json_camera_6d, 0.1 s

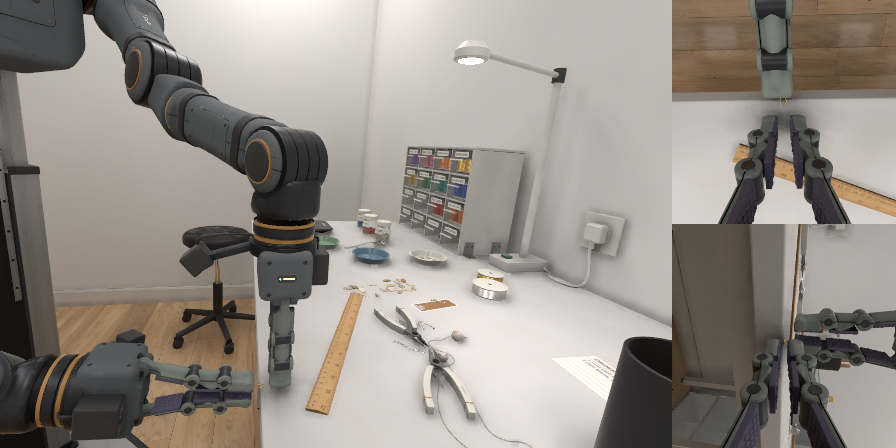R -111 183 374, 94 14 30, 20 -96 -18, 6. L -64 161 386, -7 97 22, -25 -23 94, 11. Camera 272, 7 -97 -22
{"right": {"position": [-0.111, 0.183, 0.374], "rotation": [-0.260, -0.229, 0.938, 0.201, -0.963, -0.180], "gripper": 0.006}, "left": {"position": [-0.064, 0.161, 0.386], "rotation": [-0.966, -0.008, -0.257, -0.249, -0.227, 0.942], "gripper": 0.011}}

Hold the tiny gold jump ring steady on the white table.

{"right": {"position": [-0.108, 0.182, 0.376], "rotation": [-0.259, -0.230, 0.938, 0.201, -0.963, -0.180], "gripper": 0.008}, "left": {"position": [-0.064, 0.161, 0.386], "rotation": [-0.966, -0.008, -0.257, -0.249, -0.227, 0.942], "gripper": 0.011}}
